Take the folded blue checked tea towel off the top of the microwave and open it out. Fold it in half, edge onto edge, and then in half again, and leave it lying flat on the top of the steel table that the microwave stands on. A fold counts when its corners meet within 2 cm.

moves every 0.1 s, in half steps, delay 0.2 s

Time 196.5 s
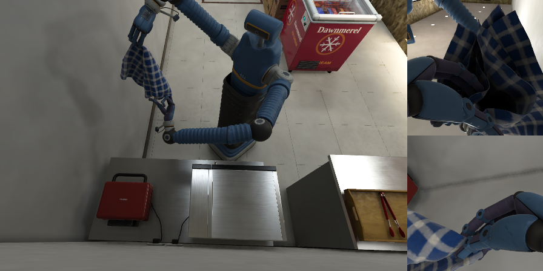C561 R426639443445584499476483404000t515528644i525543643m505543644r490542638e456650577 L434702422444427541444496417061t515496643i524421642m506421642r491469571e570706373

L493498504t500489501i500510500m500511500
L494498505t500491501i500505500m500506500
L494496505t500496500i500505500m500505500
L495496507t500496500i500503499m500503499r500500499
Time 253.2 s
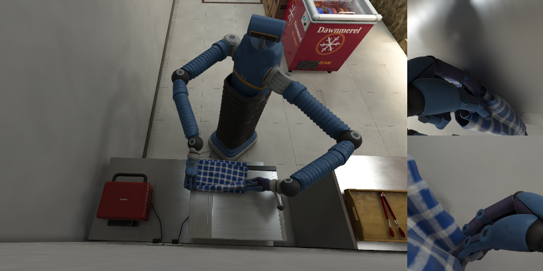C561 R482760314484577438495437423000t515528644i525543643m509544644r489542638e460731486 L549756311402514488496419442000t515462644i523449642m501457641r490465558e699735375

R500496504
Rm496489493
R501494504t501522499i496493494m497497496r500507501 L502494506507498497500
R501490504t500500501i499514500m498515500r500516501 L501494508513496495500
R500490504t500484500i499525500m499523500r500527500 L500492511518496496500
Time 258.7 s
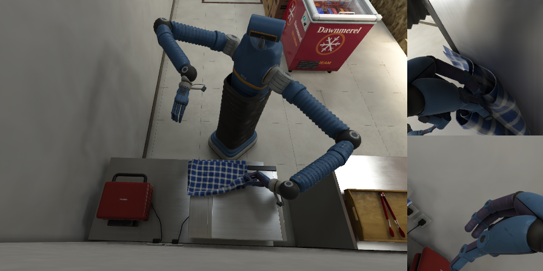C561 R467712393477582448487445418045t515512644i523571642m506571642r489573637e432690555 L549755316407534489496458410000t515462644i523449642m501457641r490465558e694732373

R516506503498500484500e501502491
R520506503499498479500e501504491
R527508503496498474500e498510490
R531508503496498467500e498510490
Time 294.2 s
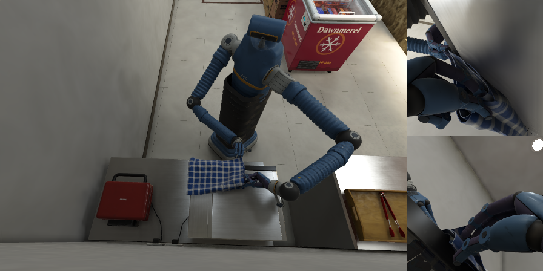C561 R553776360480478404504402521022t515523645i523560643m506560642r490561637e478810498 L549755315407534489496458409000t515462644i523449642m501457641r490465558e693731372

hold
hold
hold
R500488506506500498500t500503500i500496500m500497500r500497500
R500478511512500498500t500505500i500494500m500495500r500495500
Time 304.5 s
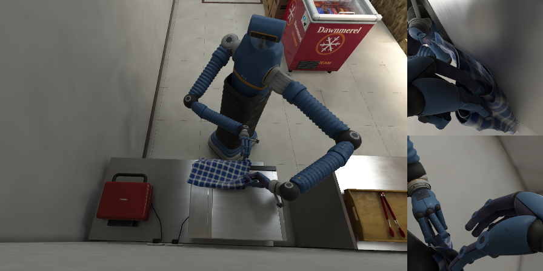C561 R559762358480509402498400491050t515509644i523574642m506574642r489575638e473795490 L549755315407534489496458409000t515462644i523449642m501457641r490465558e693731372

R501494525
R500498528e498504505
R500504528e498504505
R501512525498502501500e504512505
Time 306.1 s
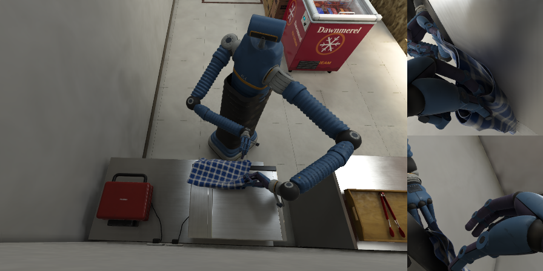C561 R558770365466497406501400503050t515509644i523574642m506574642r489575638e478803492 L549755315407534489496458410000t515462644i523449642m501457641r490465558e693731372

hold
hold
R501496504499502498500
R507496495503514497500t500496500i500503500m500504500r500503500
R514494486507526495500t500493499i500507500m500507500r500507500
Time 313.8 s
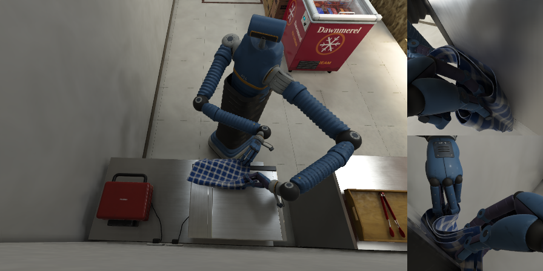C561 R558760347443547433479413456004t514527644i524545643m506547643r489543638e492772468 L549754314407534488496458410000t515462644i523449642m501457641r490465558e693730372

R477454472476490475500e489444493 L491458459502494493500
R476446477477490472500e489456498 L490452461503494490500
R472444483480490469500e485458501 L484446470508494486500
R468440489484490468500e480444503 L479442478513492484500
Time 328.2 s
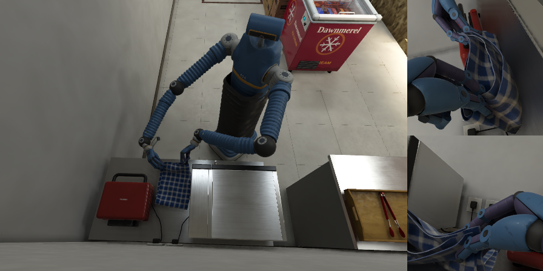C561 R428824367569549447496429429003t514528644i524545643m506548643r489543638e447784513 L470822367504553415595523519000t518462644i525449643m505459641r490465558e582733363

R500520522484496519500 L509524514487506505500e498542501
R501522521485496516500 L511526513489506504500e508560499
R501510515491498510500e516512479 L507516508e508544499
Re512506481
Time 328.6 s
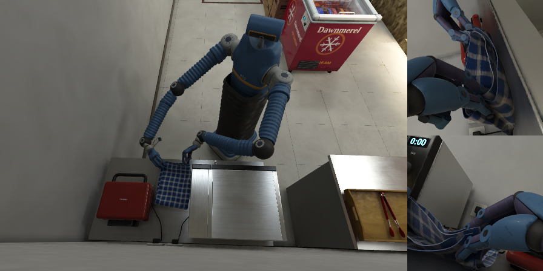C561 R428830371565551443507422438003t514528644i524545643m506547643r489543638e448789515 L471828368500546411596526513000t518462644i525449643m505459641r490465558e582741363

R498500505 L503500501
R498494505500500500500
hold
L503496501
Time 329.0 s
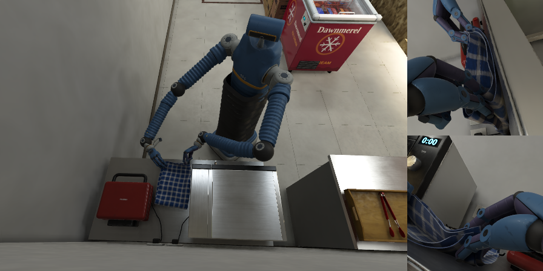C561 R428833372563551441512419442003t514528644i524546644m506548643r489543638e449790515 L472831370497542410595528510000t518462644i525449643m505458641r490465558e583746363

hold
Lt494504500
Lt492520500
Lt492520500
Lt491519500
Lt494509499
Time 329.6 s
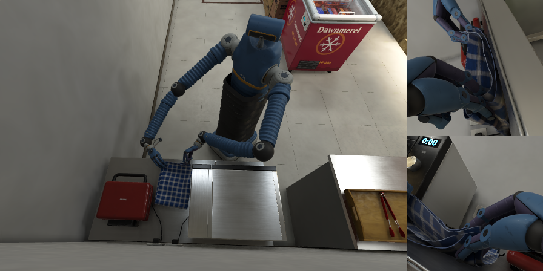C561 R428833372563551441512419443003t514529644i524547644m506548643r489543638e449790515 L472831370497542410595528510000t518469644i523453642m505462640r490465558e583746363

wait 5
Rt501513499i497489495
Rt501510500i497491496m500495498
Rt501508500m500496498
Rt501507500i497492497
R497494503t501506500i498493497
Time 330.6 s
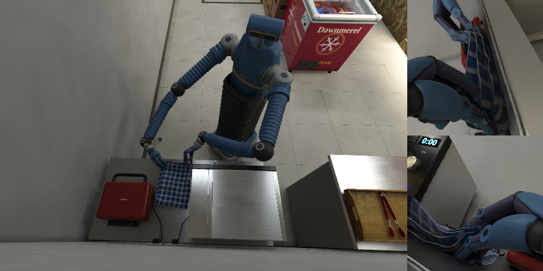C561 R428833372563551441512419443003t514529644i525546644m506548643r489543638e449790515 L472831370497542409595528510008t511488644i521462638m505468637r490465558e583746363

R495494504
R493494505t501505500
R493494505m499497498
R495494504t500505500
hold
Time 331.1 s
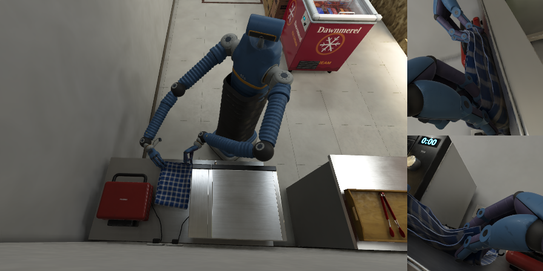C561 R427833372563551441512419442004t515528644i525547644m506547643r489542638e449790514 L472831370497542409595528510008t511488644i521462638m505468637r490465558e583746363

hold
Rt500504500i498493497
Ri498494497m500498499
hold
Rt500503500
Ri498494498
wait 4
R496494506
hold
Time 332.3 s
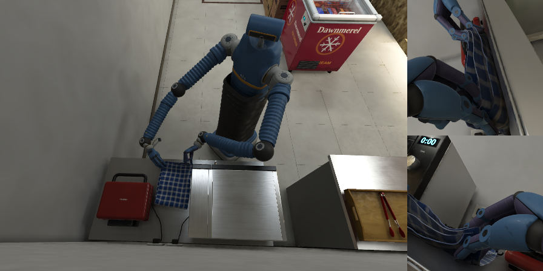C561 R427833372563551441512419443005t516527644i525547644m506547643r489542638e450790514 L472831370497542409595528510008t511488644i521462638m505468637r490465558e583746363

R496494506t499503500
R495494504
R495494504
R498494505
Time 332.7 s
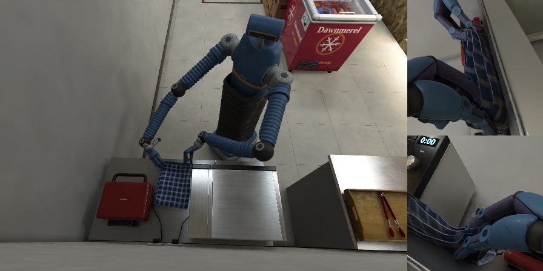C561 R426833372563551441512419442005t516527644i525547644m506547643r489542638e450790513 L472831370497542409595528510008t511488644i521462638m505468637r490465558e583746363

hold
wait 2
Lt496517497
Lt497504502
Lt498504502
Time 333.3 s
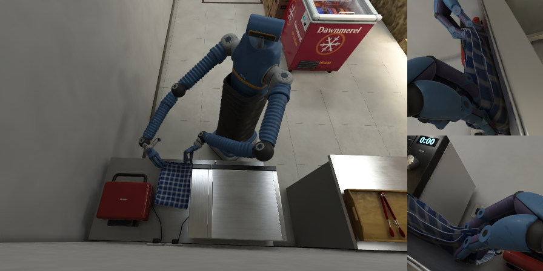C561 R425833372563551441512419442004t515527644i525547644m506547643r489542638e450789512 L472831370497542409595528510008t511488644i521462638m505468637r490465558e583746363

Lt499504502
Lt499504501
Lt499504500
Lt499505499
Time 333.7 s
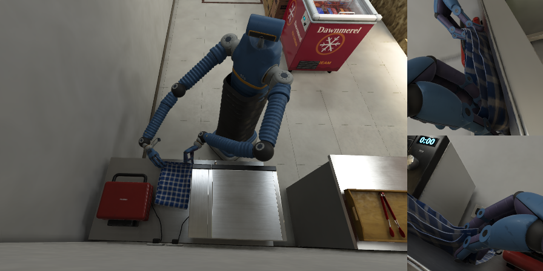C561 R425833372563551441512419442004t515527644i525547644m506547642r489542638e450789512 L472831370497542409595528510013t508495645i520464636m505470635r490465558e583746363

Lt499507498
Lt499504499
Lt499504499
Lt499504499
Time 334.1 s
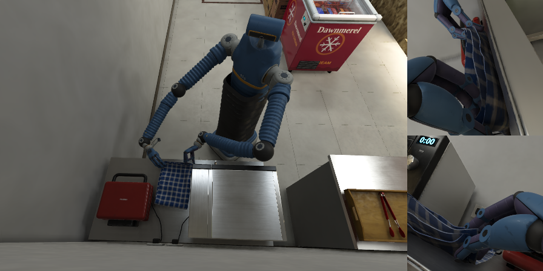C561 R425833372563551441512419442004t515527644i525547644m506547642r489542638e450789512 L472831370497542409595528510020t506503645i520464636m505470635r490465558e583746363

hold
Lt500504499
Lt500504499
R500494504 Lt500504499
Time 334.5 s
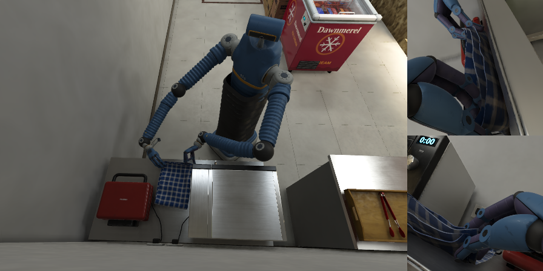C561 R425833372563551441512419442004t515527644i525547644m506547642r489542638e450789512 L472831370497542409595528510026t505508644i520464636m505470635r490465558e583746363

R498494505 Lt499504499
R498494505 Lt499504499
R496494506 Lt499504499
R495494504 Lt500505498
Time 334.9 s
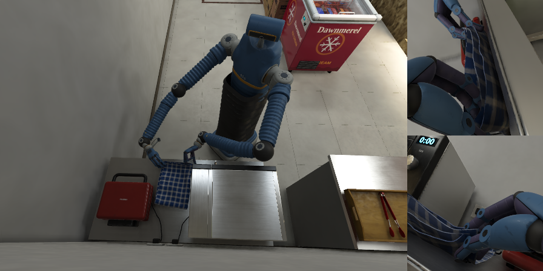C561 R425833372563551441512419442004t515527644i525547644m506546642r489542638e450789512 L472831370497542409595528510030t505513642i520464636m505470635r490465558e583746363

Lt499505498
Lt500504498
Lt499504499
Lt500504499
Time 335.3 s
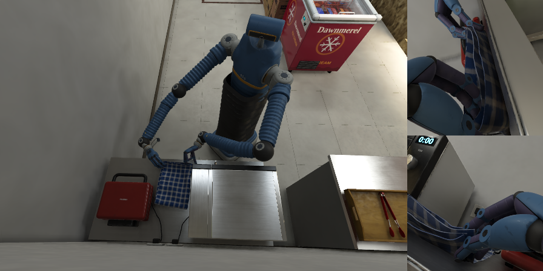C561 R424833372563551441512419442004t515527644i525547644m506546642r489542638e451789511 L472831369497542409595528510036t504518640i520464636m505470635r490465558e583746363

R500492506 Li502489505
Lt500499500
Lt500497501i502489505
R500494506 Li501493502
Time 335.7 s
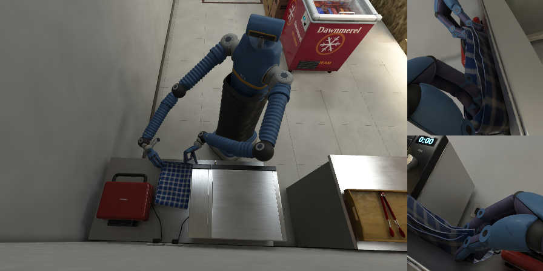C561 R424833372563551441512419442004t515527644i525546644m506546642r489542638e451789511 L472831370497542409595528510043t504523639i521459639m505470635r490465558e583746363

Lt500499500
hold
hold
Lt500502499
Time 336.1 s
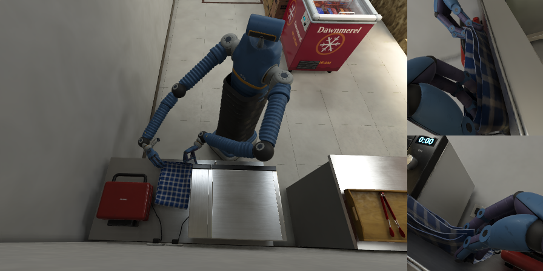C561 R424833372563551441512419442004t515527644i525546644m506546642r489542638e451789511 L472831369497542409595528510045t504520640i523450642m505470635r490465558e583746363

Lt500503499
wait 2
R498494507
R496494506 Lt500499500
Lt500499501
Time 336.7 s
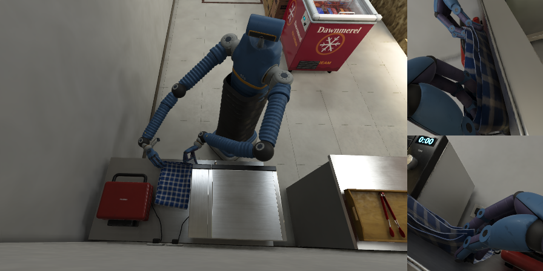C561 R424833372563551441512419442004t515527644i525546644m506546642r489542638e451789511 L472831369497542409595528510048t504523639i523450642m505470635r490465558e583746363

R498494505
R496494506
Lt500498500
R500492506
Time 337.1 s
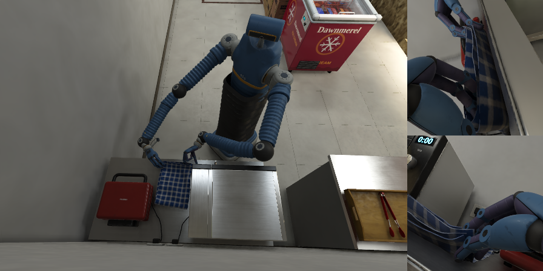C561 R423833372563551441512419442004t515527644i525547644m506546642r489542638e452789510 L472831370497542409595528510047t504522640i523449642m505469635r490465558e583746363

hold
Lt500502500
Lt499504499
Ri500501500m500501500r500501500 Lt500502499
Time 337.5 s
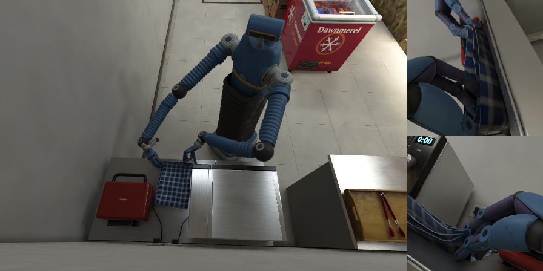C561 R423833372563551441512419442004t515527644i525547644m506546642r489542638e452788509 L472831370497542409595528510046t504520640i523449642m505469635r490465558e583746363

Lt500498500
hold
Rm500501500r500501500 Lt500500501
Ri500501500 Lt500504499
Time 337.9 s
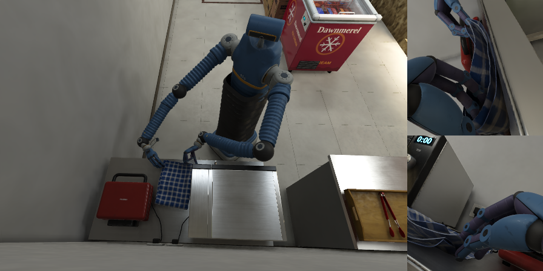C561 R423833372563551441512419442003t515529644i525547644m506547642r489543638e452788509 L472831369497542409595528510047t504523639i523449642m505472633r490465558e584746363

Rm500501500 Lt500503499
Rr500501500 Lt500498500
Ri500501500m500501500 Lt500497501
Lt500499501
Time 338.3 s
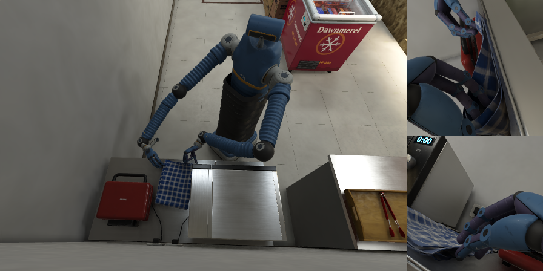C561 R423833372563551441512419442003t515530644i525548644m506548642r489544638e452788509 L472831369497543410595528510048t504524639i523449642m505472633r490465558e584746363

Rm500501500r500501500 Lt500502500
Ri500501500 Lt500501500
Rm500501500 Lt500498500
Rr500501500 Lt500497501
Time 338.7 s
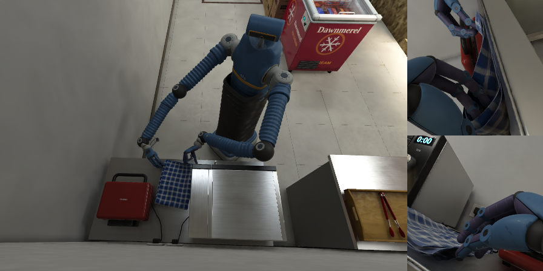C561 R423833372563551441512419442004t515530644i525549644m506549642r489544638e452788509 L472831369497543410595528510045t504521640i523449642m505472633r490465558e584746363

Ri500501500m500501500
Lt500501500
R505492507m500501500r500501500 Lt500501499
R505492509i500501500
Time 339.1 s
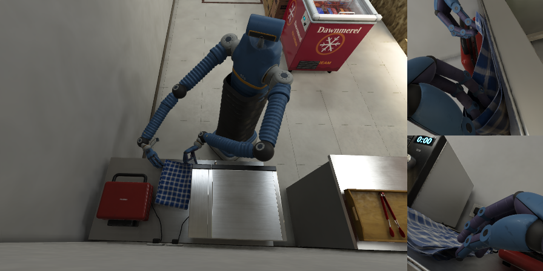C561 R423833372563551441512419442005t515530644i525550644m506550642r489546638e452788509 L472831369497543410595528510043t504519640i523449642m505472633r490465558e584746363

Rm500501500 Lt500499500
Rr500501500 Lt500502500
Ri500501500m500501500 Lt500504499
Lt500501500
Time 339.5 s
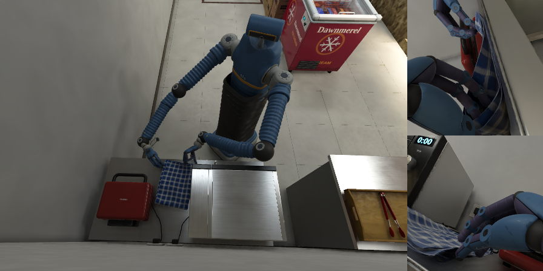C561 R423833372563551441512419442006t515530644i525551644m506551642r489546638e451788510 L472831369497543410595528510045t504520639i523449642m505472633r490465558e584746363

R499494509m500501500r500501500 Lt500497501
R490494514i500501500 Lt500496501
R484492521m500501500
R483492523r500501500
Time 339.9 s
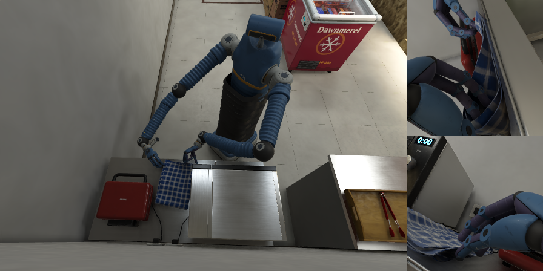C561 R422833373563551441512419442007t515530644i525552644m506552642r489548638e451788510 L472831369497543410595528510045t504521640i523449642m505472633r490465558e584746363

R483490523i500501500m500501500 Lt500502500
R483488523 Lt500503499
R486488525m500501500r500501500 Lt500502499
R488488526i500501500 Lt501497500
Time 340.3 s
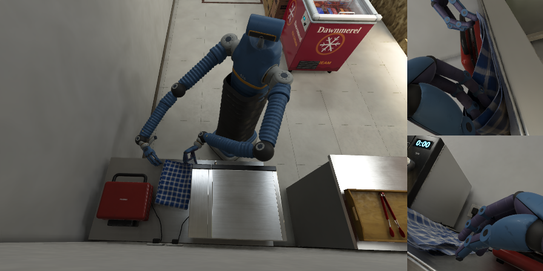C561 R418832376563551441512419442008t515530644i525553644m506553642r489549638e450788511 L472831369497543410595528510044t504520640i523449642m505472633r490465558e584746363

R491488522m500501500 Lt501493501
Rr500501500 Lt500500499
Ri500501500m500501500 Lt499504499
Lt499504500
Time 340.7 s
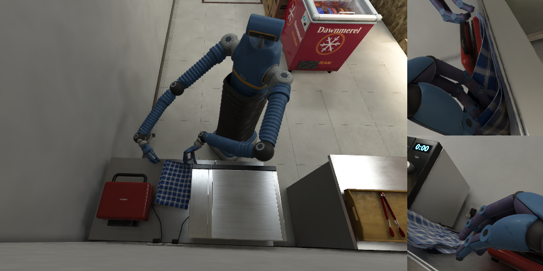C561 R415831380563551441512419442009t515530644i525554644m506554642r489549638e447787515 L472831369497543410595528510042t504518640i523449642m505472633r490465558e584746363

Rm500501500r500501500 Lt499504500
R508488504502500506500i500501500 Lt500501500
R520476501508500516500m500501500 Lt501498500
R530468501515502524500r500501500 Lt501495501
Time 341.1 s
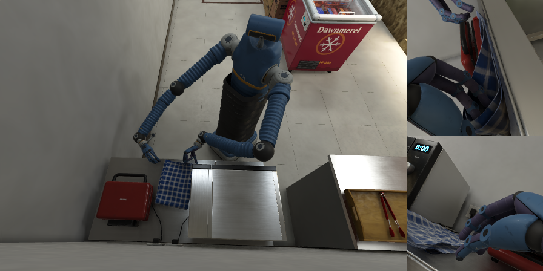C561 R415831380563552442513419442010t515530644i525555644m506555642r489550638e447787515 L472831369497543410595528510046t503522639i523449642m505472633r490465558e584746363

R536468499517502528500i500501500m500501500 Lt501496501
R542474497517502528500 Lt500502499
R546480491517502528500m500501500r500501500e474444516 Lt499504499
R550488490517504528500i500501500
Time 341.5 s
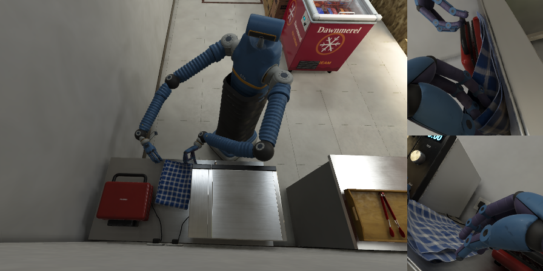C561 R421826379551568447525429434011t515530644i525556644m506556642r489551638e438781527 L472831370497542410595528510043t504519640i523449642m505472633r490465558e584746363

R551494487519504527500m500501500
R551498487516502526500r500501500 Lt500499500
R547498489515502524500i500501500 Lt500498501
R536500493511502519500m500501500
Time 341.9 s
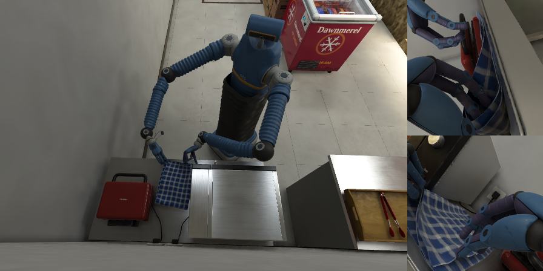C561 R429826378537581455535443426011t515530644i525557644m506556642r489552638e432768531 L472831369497543410595528510047t504523639i523449642m505472633r490465558e584747363

R518496497506500511500r500501500
Ri500501500 Lt500499500
Rm500501500
Rr500501500
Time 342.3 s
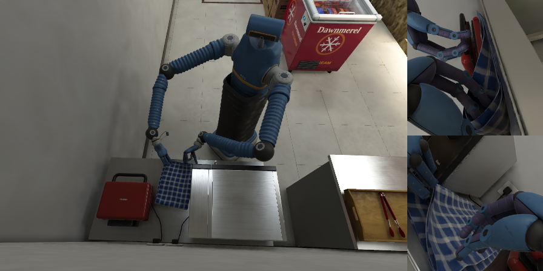C561 R436827376524589462541455421012t515530644i525558644m506558642r489553638e431758529 L472831369497543410595528510045t504521640i523449642m505472633r490465558e584746363

Ri500501500 Lt500501500
Rm500501500
R500496500r500501500
Ri500501500 Lt500499500
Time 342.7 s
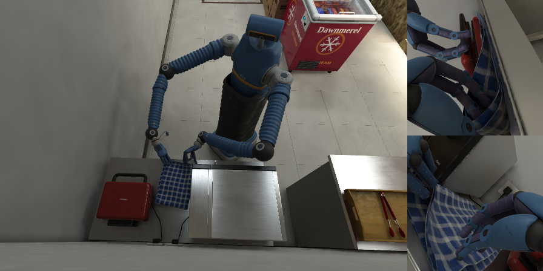C561 R435827376525589462541455421013t515530644i525559644m506558642r489554638e431758529 L472831369497543410595528510044t504520640i523449642m505472633r490465558e584747363

Rm500501500
Rr500501500
Ri500501500 Lt500501500
Ri500501500m500501500
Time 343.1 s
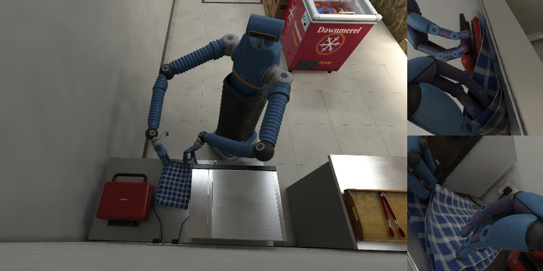C561 R435827375525589462541455421014t515530644i525560644m506560642r489555638e431758528 L472831369497543410595528510044t504520640i523449642m505472633r490465558e584746363

Rt514506500i501513502m500505502r500501500
Rt545526491i504546500m500531508r500514504 Lt500499500
Rt559549473i504572488m500573501r497550506
Rt544565454i502577473m499592483r494586489
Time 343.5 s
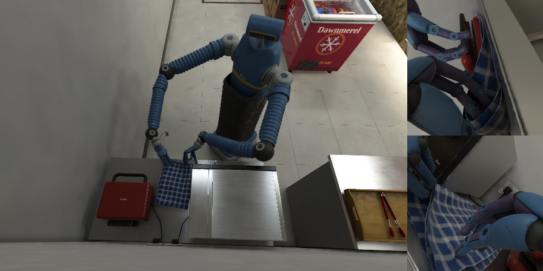C561 R435827375525589462541455421017t523533645i525567646m506563644r489557638e431758528 L472831369497543410595528510045t504521640i523449642m505472633r490465558e584746363

Rt513561449i498550473m498571474r494582476 Lt500501500
Rt488543464i498527479m498534480
Rt487519485i499511489
Rt495502500i496494505m500494504r500502498 Lt500499500
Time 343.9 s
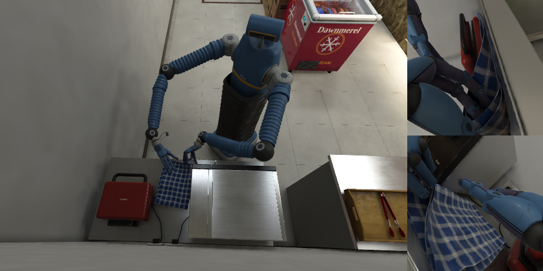C561 R435827375525589462541455421039t580598601i528649624m505655633r484638632e431758528 L472831369497543410595528510044t504520640i523449642m505472633r490465558e584746363

Rt497484512i489455529m499452521r501475516
Rt488468516i487419534m500393503r504417517
Rt472453511i492404518m502384458r507383476 Lt500501500
Rt460445498i499429500m503424436r507407435
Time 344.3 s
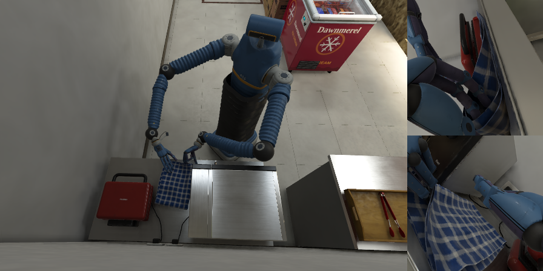C561 R435827375525589462541455421019t568613589i522645626m504650635r483650624e431758528 L472831369497543410595528510044t504520640i523449642m505472633r490465558e584746363

R501496502t470462492i501469496r504458440
Rt484480492i500493498m501497483 Lt500499500
Rt495494496i500496499m500499494r501500492
R501498504t496496497r500501494
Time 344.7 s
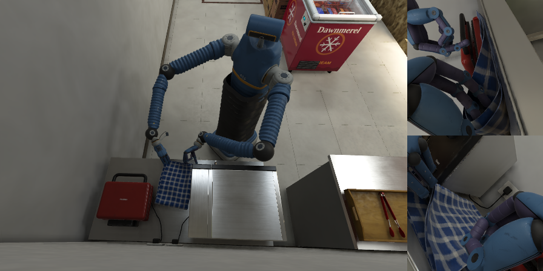C561 R435827375525589462541455421000t526552594i515548644m506535584r491530577e432758528 L472831369497543410595528510045t504521640i523449642m505472633r490465558e584746363

R503506503t497497498i501496499 Lt500501500
R504518505i500497499
R504524505i500498499
R502522506 Lt500499500
